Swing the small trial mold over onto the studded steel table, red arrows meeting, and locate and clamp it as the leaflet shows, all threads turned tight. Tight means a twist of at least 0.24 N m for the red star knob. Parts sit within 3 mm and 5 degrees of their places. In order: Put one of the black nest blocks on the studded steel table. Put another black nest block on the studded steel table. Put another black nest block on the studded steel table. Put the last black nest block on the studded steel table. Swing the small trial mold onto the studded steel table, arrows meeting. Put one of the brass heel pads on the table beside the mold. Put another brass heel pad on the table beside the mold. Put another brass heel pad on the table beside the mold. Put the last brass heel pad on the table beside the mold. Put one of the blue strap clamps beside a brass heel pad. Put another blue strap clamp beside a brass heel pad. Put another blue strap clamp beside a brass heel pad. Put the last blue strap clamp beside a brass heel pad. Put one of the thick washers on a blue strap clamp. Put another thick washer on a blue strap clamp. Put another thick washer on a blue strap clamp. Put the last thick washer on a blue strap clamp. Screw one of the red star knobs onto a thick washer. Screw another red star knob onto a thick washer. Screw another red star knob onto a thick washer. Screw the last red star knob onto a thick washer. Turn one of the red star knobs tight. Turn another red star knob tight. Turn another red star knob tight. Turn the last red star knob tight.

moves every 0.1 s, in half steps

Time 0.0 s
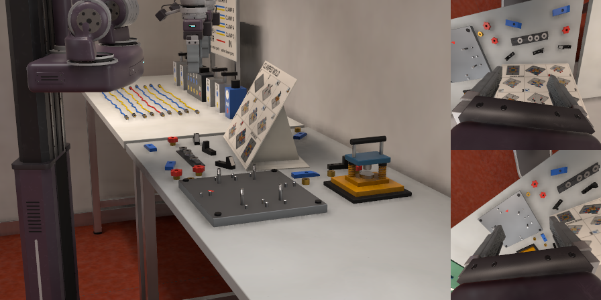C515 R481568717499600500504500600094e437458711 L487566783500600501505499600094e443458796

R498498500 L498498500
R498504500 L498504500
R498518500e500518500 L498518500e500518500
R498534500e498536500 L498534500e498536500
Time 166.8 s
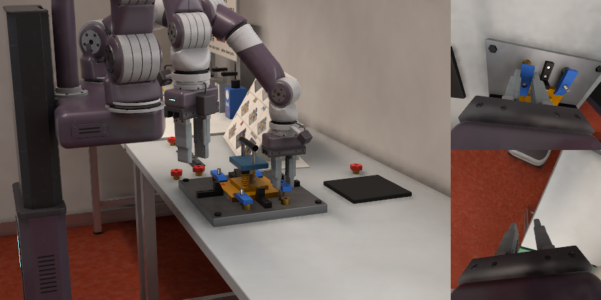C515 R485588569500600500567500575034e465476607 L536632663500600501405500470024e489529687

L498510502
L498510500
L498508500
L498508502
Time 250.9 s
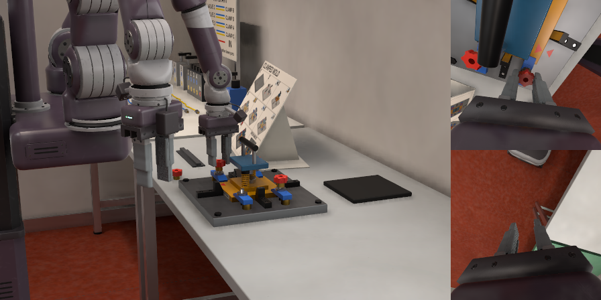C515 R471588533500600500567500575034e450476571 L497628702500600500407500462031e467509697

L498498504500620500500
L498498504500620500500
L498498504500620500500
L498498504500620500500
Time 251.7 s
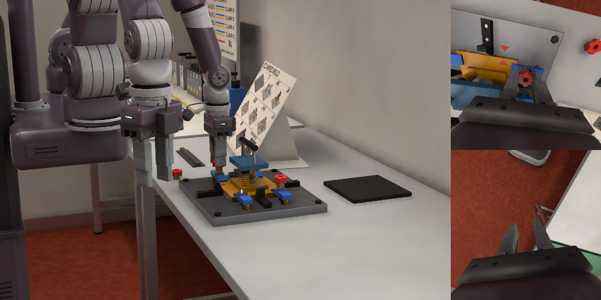C515 R471588533500600500567500575034e450476571 L496628703499600500481500598031e466509698

L502498504500620498500
L502498502500620498500
L502498502500620498500
L502498502500620498500
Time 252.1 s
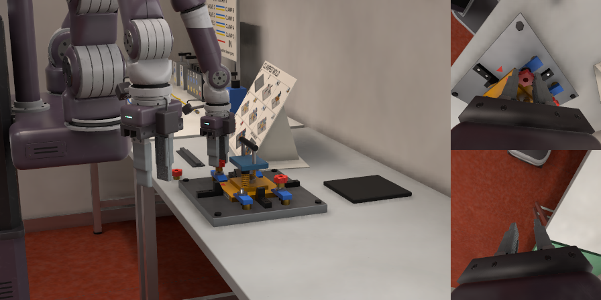C515 R471588534500600500567500575034e450476571 L496628703499600500564500576031e466509698

L502498500500620498500
L500498500500620498500
L500498500500620498500
L500498500500618498500
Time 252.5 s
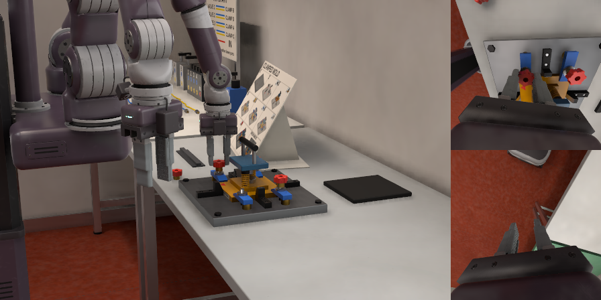C515 R471588534500600500567500575034e450476571 L497628703500600500600500498031e466509698

L500498498500618498500
L498498498500618498500
L498498498500620498500
L498498500500612498511
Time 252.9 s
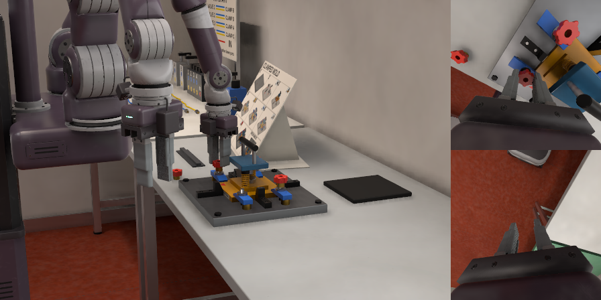C515 R471588534500600500567500575034e450476571 L497629703500600500563501422031e467509697

L498498500500570500500
L496498500500526500500
hold
hold
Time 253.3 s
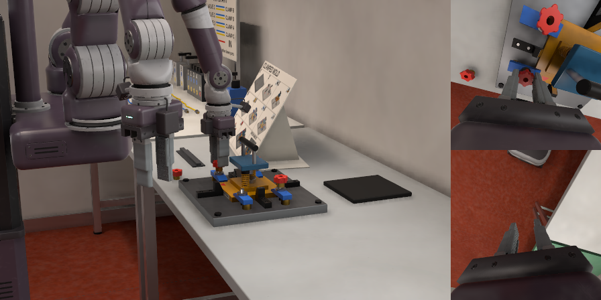C515 R471588534500600500567500575034e450476571 L497629703500600500544501410040e467509697

hold
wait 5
L498500502
hold
hold
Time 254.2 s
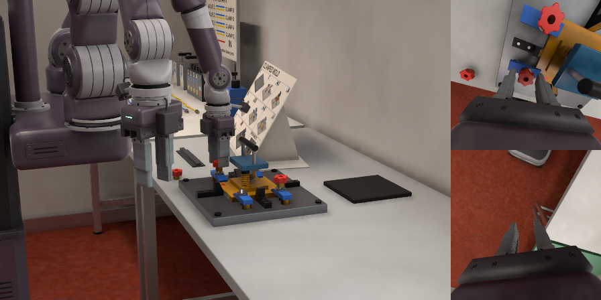C515 R471588533500600500567500575034e450476571 L497629703500600500545501411042e467509698

hold
L498468502498500498500
L496438504498494498500
L484434514498470500500
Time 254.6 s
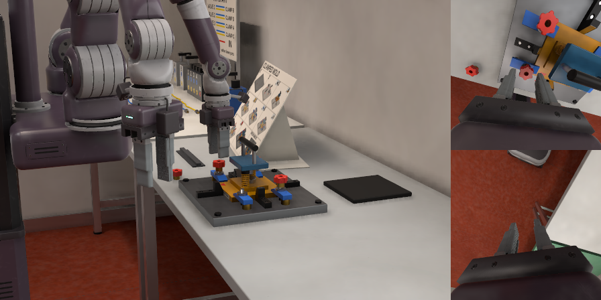C515 R471588533500600500567500575034e450476571 L497621704501600500549499413042e463504697

L469450527500446502510
L457482539500424502500
L451512545500410500500
L448528547500406500500
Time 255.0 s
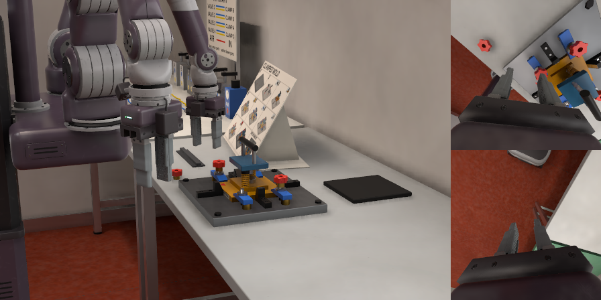C515 R471588533500600500567500575034e450476571 L488619712501600500588499453052e457499702

L450528547500406502500
L448530547500406502500
L448530547500406500500
L448528547500406500500
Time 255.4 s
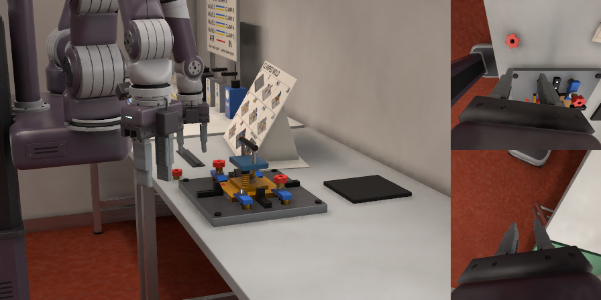C515 R471588533500600500567500575034e450476571 L478625722501600500598499522052e455502710

L446528546500406502500
L449528545502410502500
L453528541502414500500
L462522534500428500500
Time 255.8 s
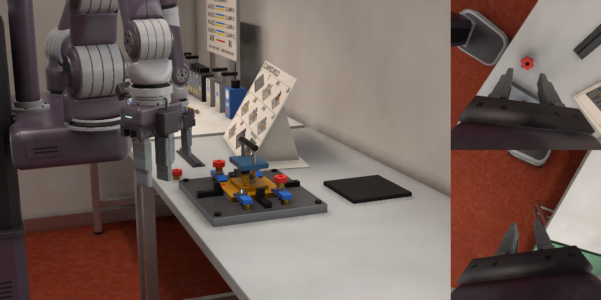C515 R471588534500600500567500575034e450476571 L468631731501600500565499576052e453507719

L471516525500448500500
L482508514502472502500
hold
L498500500500498500500
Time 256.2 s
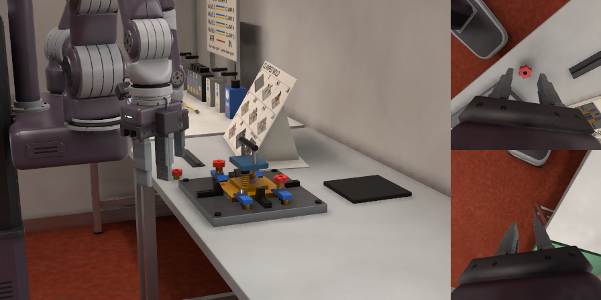C515 R471588534500600500567500575034e450476571 L465633733500600501550499587052e452508722

L498500500
hold
hold
L502516498500502500500
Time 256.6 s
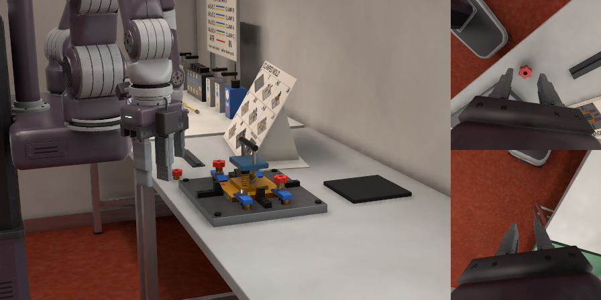C515 R471588534500600500567500575034e450476571 L465633733500600500550499587052e451508723

L506532497500504500500
L506538497
L504534498
L502526500
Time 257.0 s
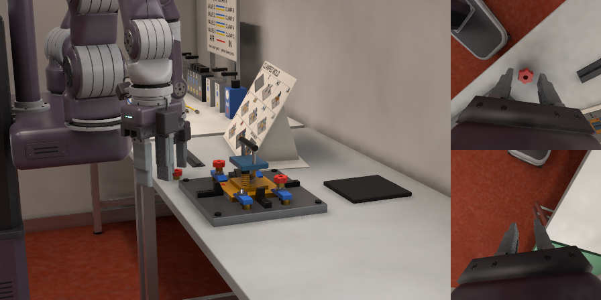C515 R471588534500600500567500575034e450476571 L466641733500600500551500586052e455515724

L498518500
hold
L498502500
hold
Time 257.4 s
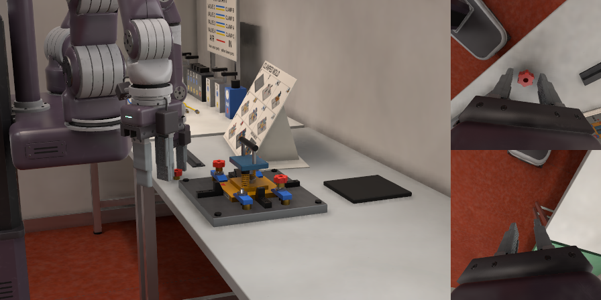C515 R471588534500600500567500575034e450476571 L466643733500600500551500586052e456518725

L500500500500500500460
L500498500500500500460
L498498500500500500465
hold
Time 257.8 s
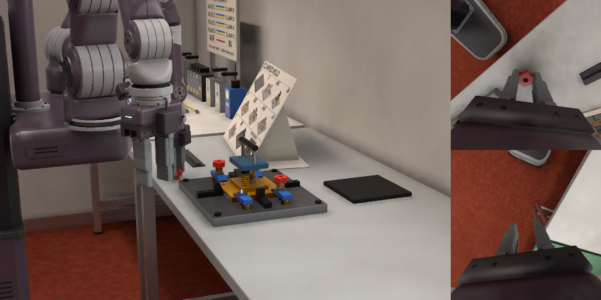C515 R471588534500600500567500575034e450476571 L466643732500600500551500586031e456518725

hold
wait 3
L500468500
L502436496498496500500
L510420479498476500500
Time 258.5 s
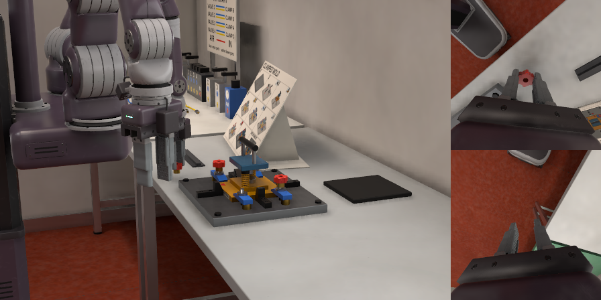C515 R471588534500600500567500575034e450476571 L466637732500600500550500587031e454512723

L521420460498452500500
L531444439498428502500
L539470424498412502500
L539484418498404500500
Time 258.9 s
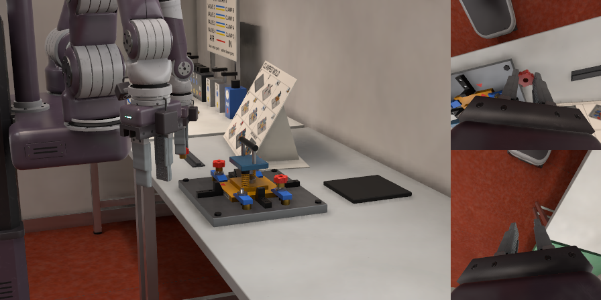C515 R470588533500600500567500575034e450476571 L471625723500600501512499599031e454501711

L538486416498402500500
L538484414496402498500
L536484413496402498500
L536484413498402500500e507494440
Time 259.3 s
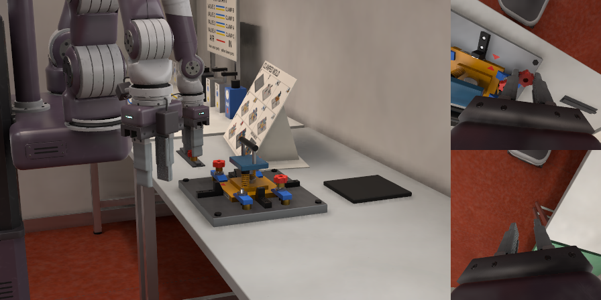C515 R471588533500600500567500575034e450476571 L481622702500600501436499577031e458499697

L538486414498402500500e507498440
L540486416496402498500e506498444
L544486416496402498500e510500449
L547486419496400500500e512504451
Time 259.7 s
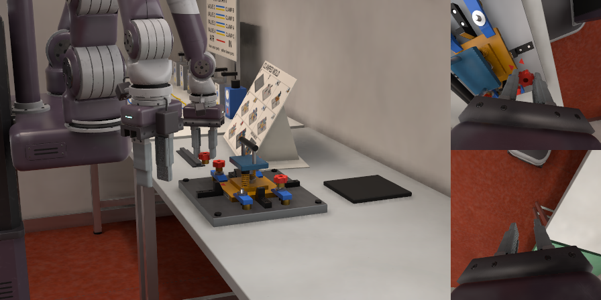C515 R471588533500600500567500575034e450477572 L489619684500600501401500516031e460499685

L549486421498400500500e513508453
L555486426498402500500e515510457
L558486430498404498500e516514462
L562492434498404498500e522522466
